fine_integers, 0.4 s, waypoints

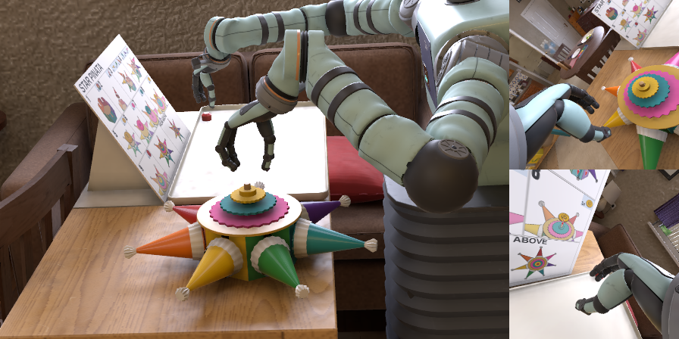R 579 -447 98, 0 1 -100, 56 -83 0, 46, tips 13 10 105, 18 68 106, 3 69 105. L 413 280 224, 0 0 -100, -97 25 0, 36, tips 13 -15 105, 18 -64 105, 3 -64 105. Base. Camera 296 1504 716, 8 -92 -38, -100 -6 -7
57875,-44684,9790,-29967,-9254,-6,4591,1251,1006,10464,1809,6840,10570,297,6874,10509,41319,27993,22357,-19260,24804,-61,3644,1278,-1478,10465,1809,-6386,10504,333,-6379,10518,0,0,0

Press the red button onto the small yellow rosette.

60143,-56471,7278,-31077,-4659,-24,4642,1258,1013,10465,1806,6858,10570,295,6879,10504,41335,27979,22348,-19264,24810,-56,3646,1260,-1420,10465,1813,-6391,10502,363,-6335,10515,11,-20,5
